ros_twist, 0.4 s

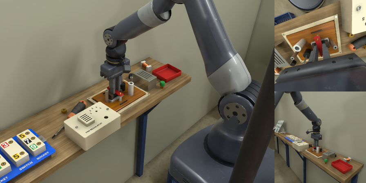R 531 96 58, 1 0 -100, -13 99 0, 17. Base. Camera -242 671 720, 61 -55 -57, -64 -76 4

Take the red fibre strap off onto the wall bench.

twist: {linear: {x: 0.002, y: 0.008, z: 0.061}, angular: {x: 0.00, y: 0.00, z: 0.00}}
gripper: {position: 0.000}
cmd_vel: {linear: {x: 0.000, y: 0.000}, angular: {z: 0.000}}
